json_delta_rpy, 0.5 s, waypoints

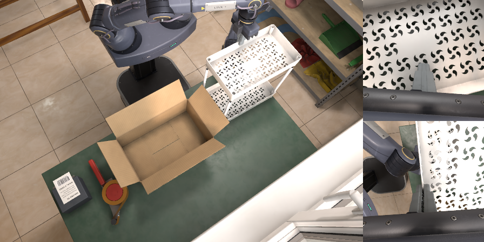R 434 229 1136, 7 0 -100, 100 -1 7, 2. L 479 228 807, 46 -15 -88, -32 -95 0, 0. Base. Camera 894 -369 2074, -29 21 -94, 53 85 3

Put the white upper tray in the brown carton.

{"right": {"position": {"x": 0.9, "y": 0.4, "z": 22.9}, "rotation": {"roll": -0.1, "pitch": -0.2, "yaw": 0.0}, "grip": 0.00}, "left": {"position": {"x": -0.3, "y": 0.4, "z": -11.6}, "rotation": {"roll": 0.1, "pitch": 0.7, "yaw": 0.1}}, "base": {"forward": 0.0, "left": 0.1, "turn_left": 0.0}}
